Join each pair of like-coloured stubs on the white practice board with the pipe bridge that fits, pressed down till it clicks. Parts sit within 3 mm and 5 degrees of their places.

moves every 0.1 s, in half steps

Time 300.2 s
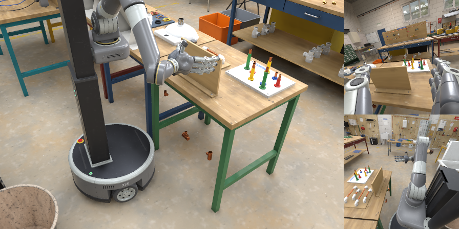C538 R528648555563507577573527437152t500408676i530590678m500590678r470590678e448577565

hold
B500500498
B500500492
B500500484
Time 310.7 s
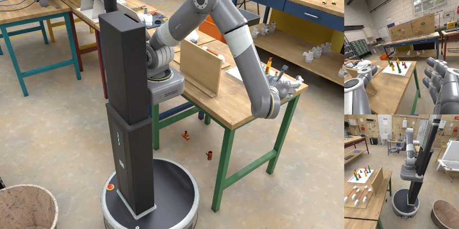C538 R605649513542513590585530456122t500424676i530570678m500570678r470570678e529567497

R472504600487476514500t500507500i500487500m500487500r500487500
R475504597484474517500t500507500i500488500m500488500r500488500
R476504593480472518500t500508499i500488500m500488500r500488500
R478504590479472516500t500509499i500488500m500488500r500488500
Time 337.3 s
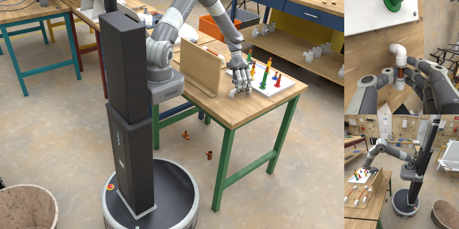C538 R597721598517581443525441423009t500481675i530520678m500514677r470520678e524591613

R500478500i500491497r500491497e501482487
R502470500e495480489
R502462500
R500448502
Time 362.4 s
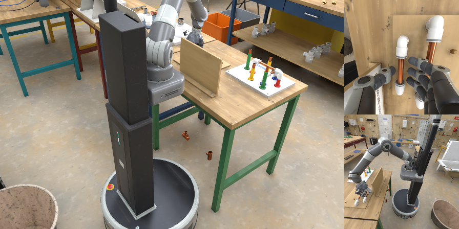C538 R530718677487599491580516559030t500472676i530526678m500526678r470525678e507585616

hold
Rt500505500i500494500m500495500r500495500
hold
Rt500505500m500495500r500495500
Rt500505500i500494500m500495500r500495500
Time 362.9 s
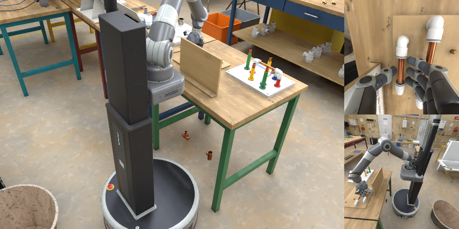C538 R530718677487599491580516559021t500476676i530520678m500521678r470521678e507584616

Rt500505500i500494500m500495500r500495500
Rt500505500i500494500m500495500r500495500
Rt500501500i500494500m500495500r500495500
Ri500499500m500495500r500500499
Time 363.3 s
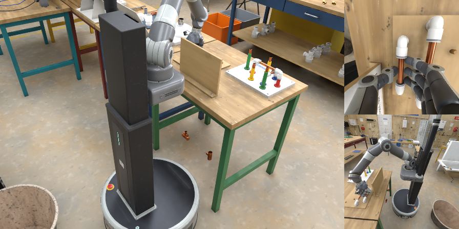C538 R530717677487599491580516559013t500480676i530516679m500516678r470517679e507584616

Rt500500499i500500499m500495500r500500499
Rm500494500
Rt500506498i500495498m500498499r500496499
Rt500513495i500491497m500495497r500493498
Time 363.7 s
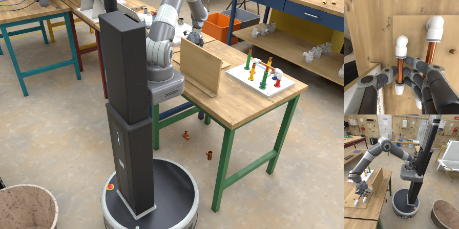C538 R530718677487599491580516559011t500478676i530515678m500513679r470517678e507584616

Rt500519493i500489497m500493496r500490497
Rt500519492m500492496
R500498500t500518493
R500488500
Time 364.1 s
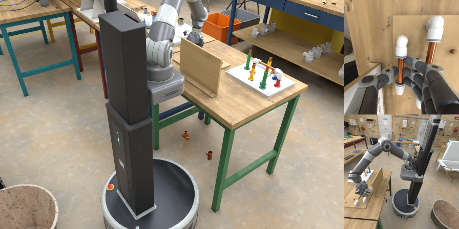C538 R530717677487599491580516559009t500480676i530513678m500513678r470516678e507584616

R500478500m500491497
R500468498m500491496
R501458498
R505444497
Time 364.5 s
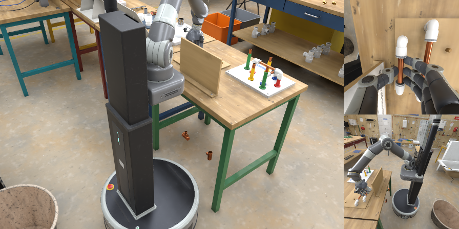C538 R530711677487599491580515559009t500481676i530513678m500513678r470516678e506581613

R508436492
R510444489
R512458491
R507480494498500500500
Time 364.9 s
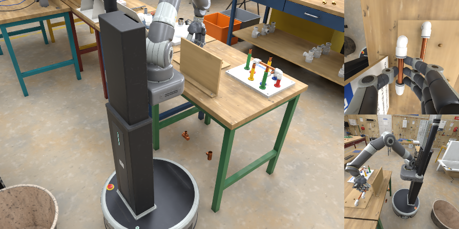C538 R532699675487599491580515559009t500481676i530513678m500513678r470516678e505574608

hold
R500500500
hold
R506496499
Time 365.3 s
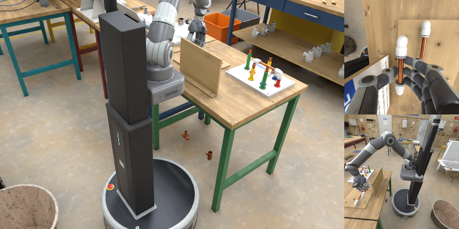C538 R532698675487599491580516559009t500481676i530513678m500513678r470516678e505574608

R523484494500502500500
R543472489500506500500
R562460482500514500500
R573456477500522500500
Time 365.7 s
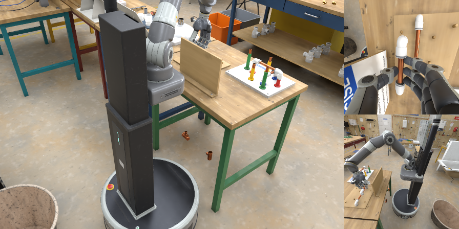C538 R541693672487599491583516554009t500481676i530513678m500513678r470516678e508573605

R573460479500530500500
R569464480500534500500t500516494i500490496r500490497
R565468481500536498500
R566472483500538498500
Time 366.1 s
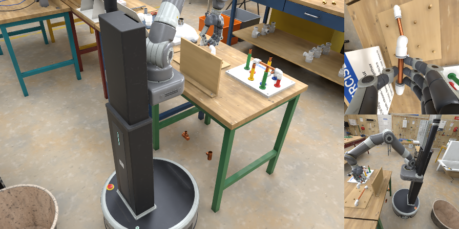C538 R557684668486599495594515531009t500480676i530513678m500513678r470516678e513571602

R563476482500536500500
R565478481500536500500
R567480481500536498500
R568482483500536498500
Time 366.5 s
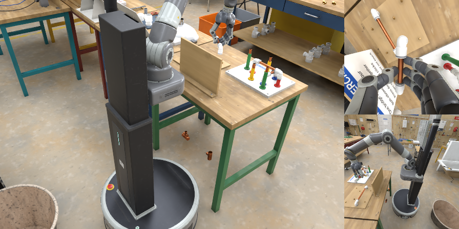C538 R572679664486599499599514504009t500480676i530513678m500513678r470516678e517572600

R567486481501536498500
R569490480501536498500
R569492480500536500500
R567494481500536500500
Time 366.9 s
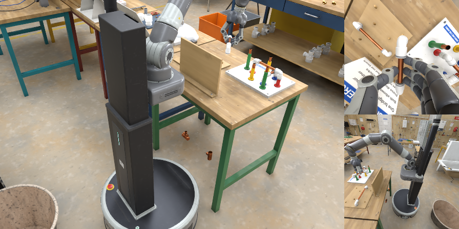C538 R587677660486599503596514476009t500480676i530513678m500513678r470516678e523575600

R569496480501536498500
R567498481501536498500
R569500480500536498500
R569502480500536500500
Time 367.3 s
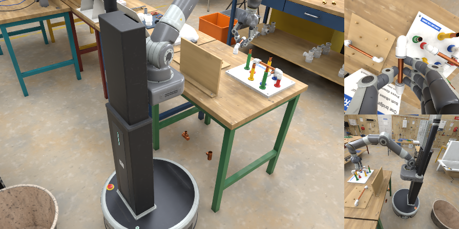C538 R602676655489599506585513450009t500480676i530513678m500513678r470516678e530580600

R567502481502536500500
R571502480501536498500
R577504478501534498500
R581506477501532498500
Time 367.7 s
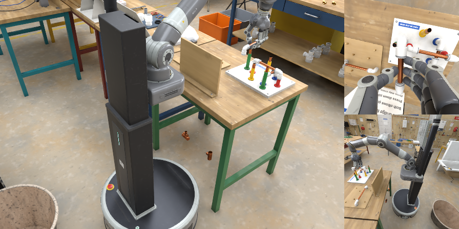C538 R619677651491599510568513428009t500480676i530513678m500513678r470516678e539588600

R579508478500524498500
R567508481500514498500
R550508487m500492497r500490496
R531506492502502500500
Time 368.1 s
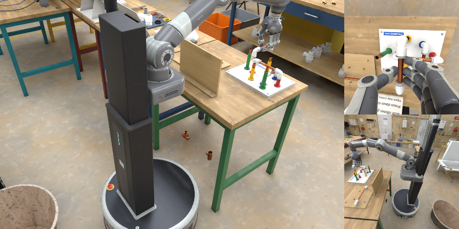C538 R634679647493599510559512420009t500480676i530513678m500513678r470516678e549599598

R514502497
hold
hold
R500516502
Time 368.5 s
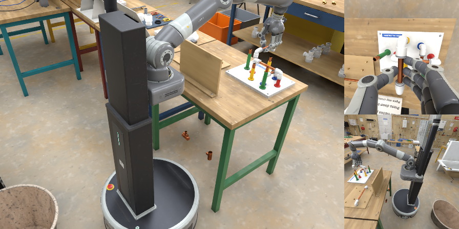C538 R635679646493599511559513420009t500480676i530513678m500513678r470515678e551600597

R502532501
R500540500
R500536500
R500526500
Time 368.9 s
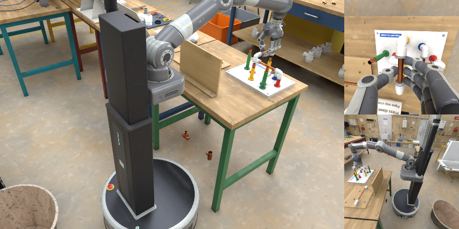C538 R636687647493599511558513420009t500480676i530513678m500513678r470515678e552603598

R500518500
R500516500
R500512500
R500506500
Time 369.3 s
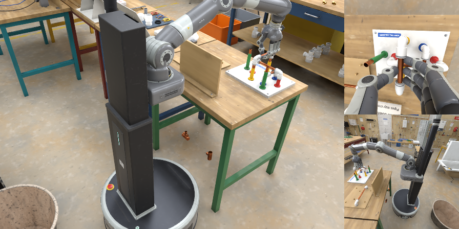C538 R636691647493599511559513420009t500480676i530513678m500513678r470515678e552604598

hold
R500500500
hold
R500500500t500519492i500488495m500491496r500488495
R500506500t500526488i500484493m500487495r500485494
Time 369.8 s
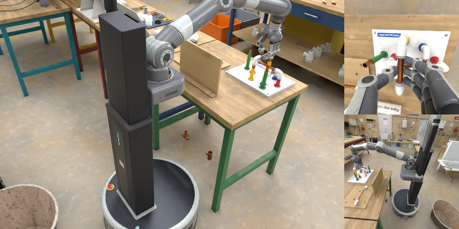C538 R636692646493599511559513420009t500480676i530513678m500513678r470515678e552604598

R500514500
R500518500
R500516500t500526487r500484493
R500516500m500487494
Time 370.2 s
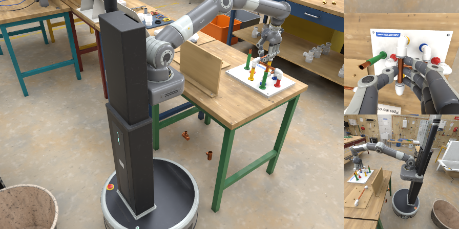C538 R636695646493599511559513420008t500481676i530513678m500512678r470515678e553606599

R500516502
R500516502
R500522500
R500524500
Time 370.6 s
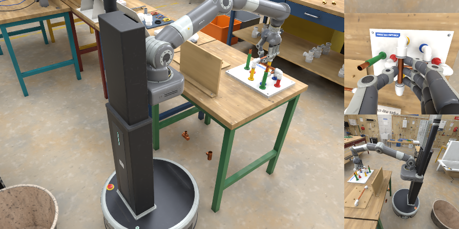C538 R636696646494599511559513420008t500481675i530513678m500512677r470514677e553606599

R500526502
R500526502t500527487i500485494m500486494r500487495
R500524502
R500516502
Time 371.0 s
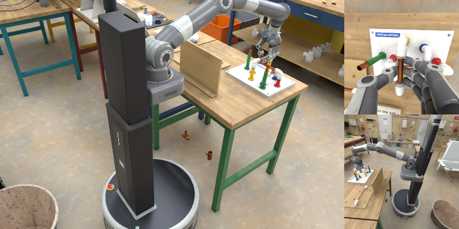C538 R636696646494599512559513420008t500481675i530512678m500512677r470514677e553606599

R500508502
R500502502
R500496502
R500492502
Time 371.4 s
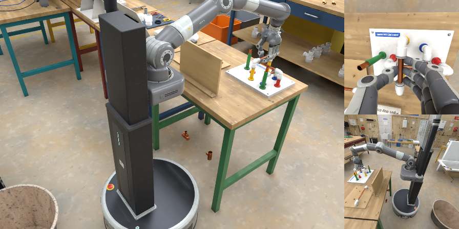C538 R636696646493599511558513420008t500481675i530513678m500512678r470515677e553606599

R500490502
R500488502
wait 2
R500494502t500514494i500492497m500493497r500492497
R500500502t500499500i500499500m500499500r500499500
Rt500498500i500501500m500501500r500502500
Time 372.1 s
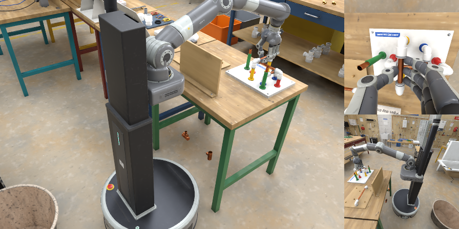C538 R636696646494599511558513420010t500480675i530513678m500513678r470515678e553606599

Rt500498500i500503500m500503500r500503500
R500494502t500498500i500504500m500503500r500503500
R500486500t500498500i500503500
R500476500t500499500r500502500
